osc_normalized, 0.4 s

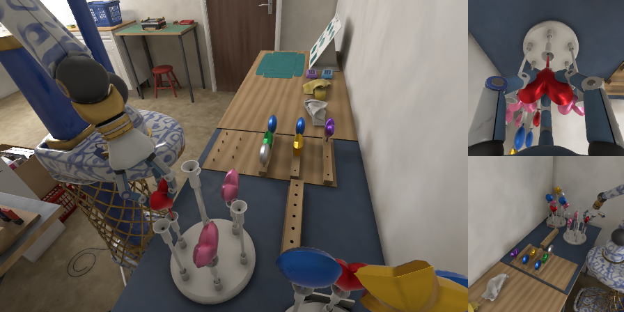R 339 -255 228, 32 -9 -94, 54 84 10, 37, tips 0 -26 146, 22 12 146, -25 14 146. Base. Camera 601 -533 600, -23 73 -64, 97 24 -7

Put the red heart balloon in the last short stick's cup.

[0.006, 0.000, -0.111, 0.000, 0.000, 0.000, 0.50, 0.000, -0.007, -0.005, 0.000, 0.000, 0.000, -0.007, 0.005, 0.000, 0.000, 0.000, 0.000]
